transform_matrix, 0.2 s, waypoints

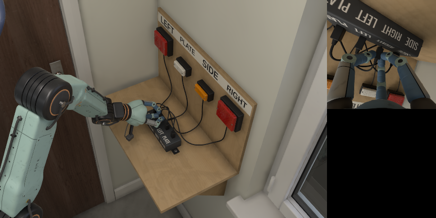R 517 228 69, 84 5 -54, -3 100 6, 5, tips 0 -22 145, 6 1 147, -3 1 145. Base. Camera 108 -615 1109, 31 60 -73, 89 -46 0
matrix: -0.544 -0.028 0.839 0.517 0.034 0.998 0.055 0.228 -0.839 0.058 -0.542 0.069; gripper: 0.005; thumb: 0.000 -0.022 0.145; index: 0.006 0.001 0.147; middle: -0.003 0.001 0.145
base: 0.000 0.000 0.000

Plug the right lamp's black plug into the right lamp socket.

matrix: -0.549 -0.028 0.835 0.518 0.034 0.998 0.056 0.228 -0.835 0.059 -0.547 0.059; gripper: 0.049; thumb: 0.000 0.013 0.122; index: -0.038 -0.022 0.094; middle: 0.036 -0.022 0.097
